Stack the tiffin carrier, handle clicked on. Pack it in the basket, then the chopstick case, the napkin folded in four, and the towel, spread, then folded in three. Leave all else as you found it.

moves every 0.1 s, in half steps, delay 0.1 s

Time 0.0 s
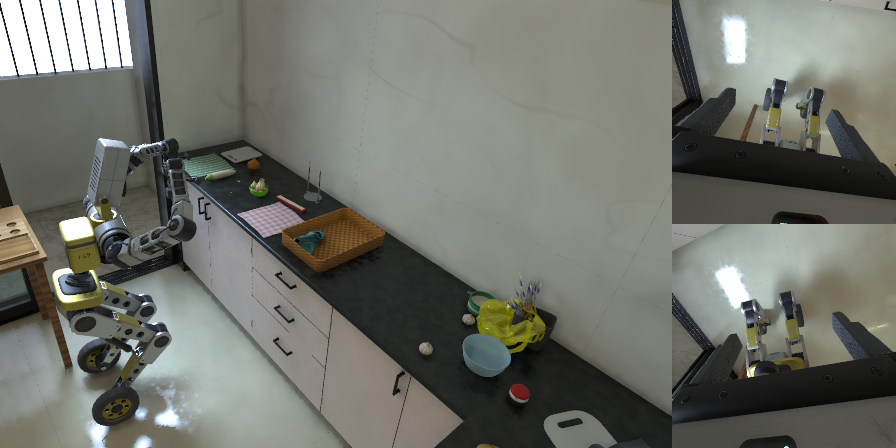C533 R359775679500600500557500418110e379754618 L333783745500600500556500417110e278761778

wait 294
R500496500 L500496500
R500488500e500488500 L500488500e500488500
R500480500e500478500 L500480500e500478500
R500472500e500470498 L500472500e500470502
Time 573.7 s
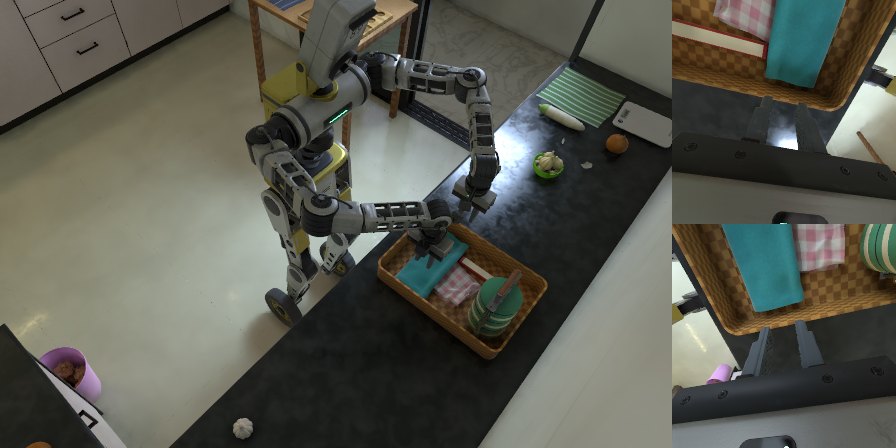C554 R565798436500600500575499434028e494736429 L600798475501600500425501566028e601736547

hold
hold
hold
R480492497500508500540 L500492516500492500540
R458482494500520500540 L501480537500482500540
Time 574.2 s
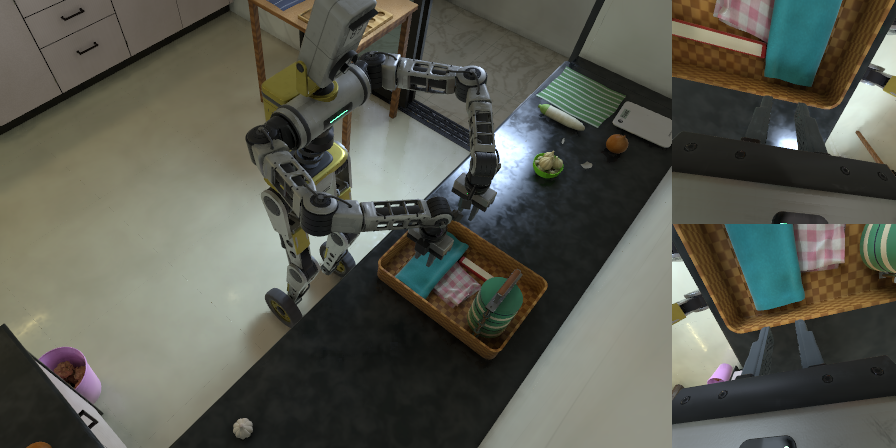C554 R565797436500600500575500434028e493735429 L600797476501600500425500567028e601735547

R434468490500530500540 L500468560500472500540
R416460490500538500518 L498460576500464502515
R404456487500544500500e405468475 L499456586501458502500
R398454487501546502500 L498454590502456500500
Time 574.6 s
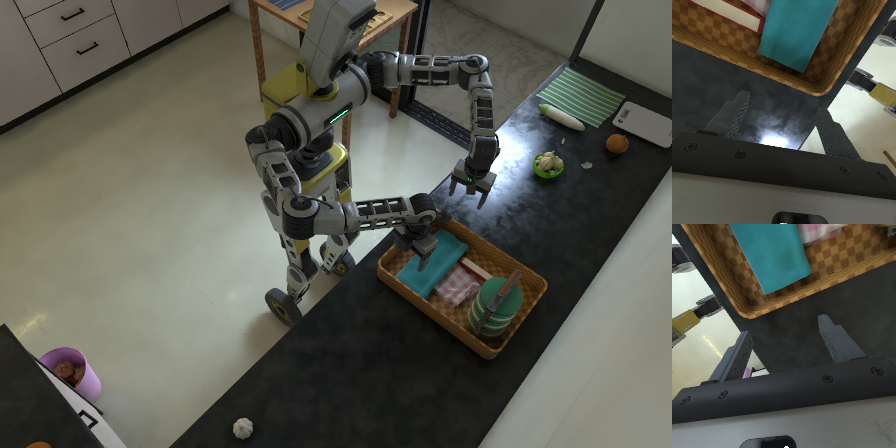C554 R552791434501600499559499419080e480731423 L600791487500600500414500551080e604732560

R398454487501546502500 L500452593502456500500e500478591
R399454485502546500500 L500450593500456502500e494480591
R404456487502544500500 L499456586500458502500
R414462489501540502500 L498462576502464500500
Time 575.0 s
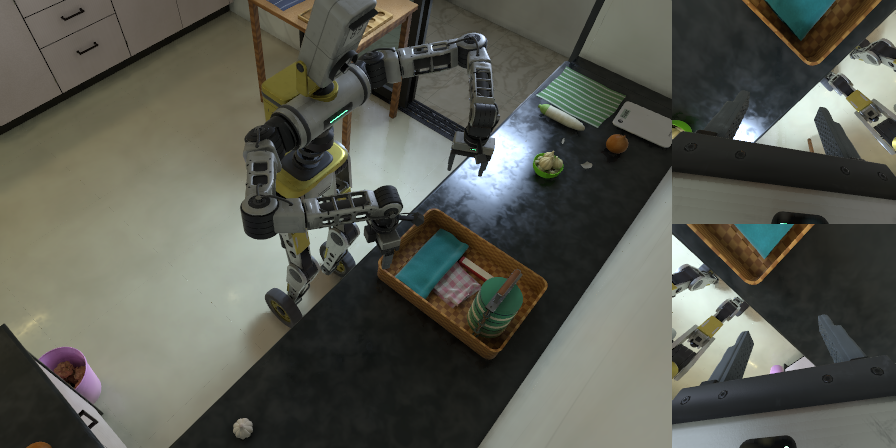C554 R527779431501600500524500403080e453726420 L600779510500600499401500516080e603728584

R436470491500530502500 L500470558502472500500
R456480493500520502500 L501480539502480500500
R478490497501510502500 L499490520
hold
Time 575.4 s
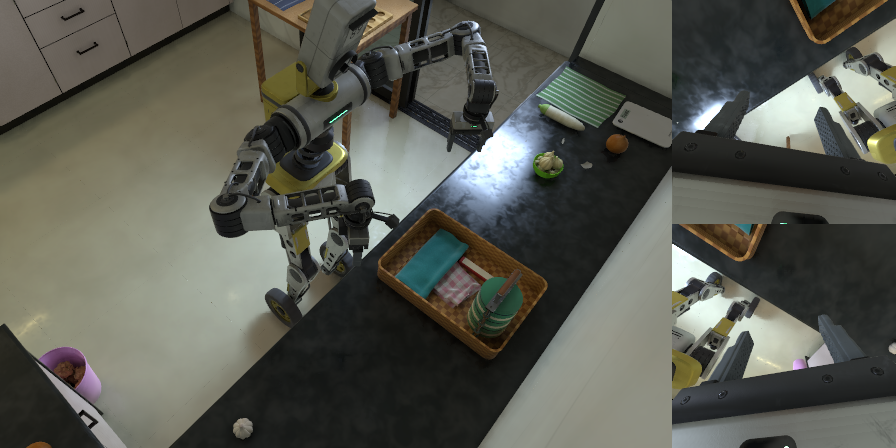C554 R515774430500600499505499400080e444726421 L600774520500600500400500497080e602728592

hold
R500500500500500500500
R502502500500498500460 L501502496500502500460
R522512501500490500460 L503512480500510500460
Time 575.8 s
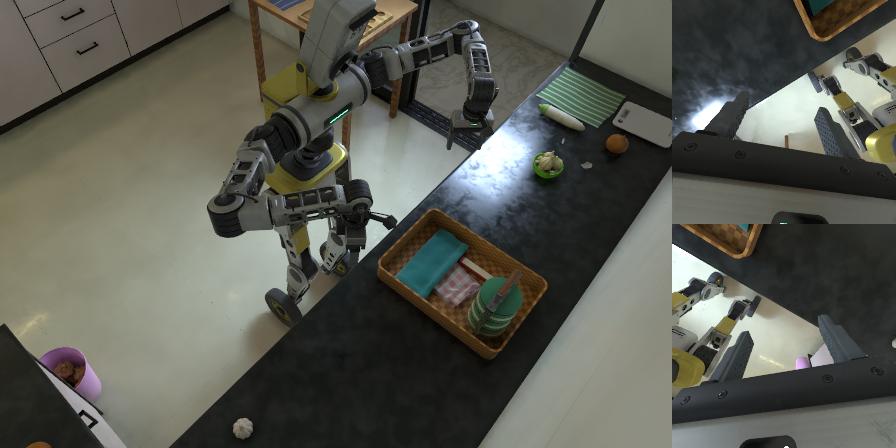C554 R515773429500600500504500400080e443726421 L600773521500600500400500497080e602728592

R547524503500478500460 L504526460500522500464
R573540504500464500480 L508542434500536502500
R592550504500452500500 L508550416500544502500
R601554506500448500500e600510502 L511556406500550500500e508510409
